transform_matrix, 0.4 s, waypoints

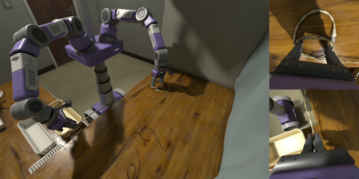R 422 -516 45, 7 42 -91, 98 -17 0, 11. L 571 65 13, 0 0 -100, -26 -97 0, 76. Camera 867 -599 579, -45 59 -66, 80 61 0
right matrix: 0.160 0.985 0.070 0.422 0.892 -0.174 0.418 -0.516 0.424 -0.005 -0.906 0.045; gripper: 0.011
left matrix: 0.965 -0.262 0.003 0.571 -0.262 -0.965 0.000 0.065 0.003 -0.001 -1.000 0.013; gripper: 0.076

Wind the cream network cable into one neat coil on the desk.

right matrix: 0.156 0.985 0.077 0.424 0.876 -0.174 0.449 -0.505 0.456 -0.003 -0.890 0.046; gripper: 0.000
left matrix: 0.999 0.037 0.005 0.570 0.037 -0.999 0.000 0.065 0.005 0.000 -1.000 0.012; gripper: 0.066
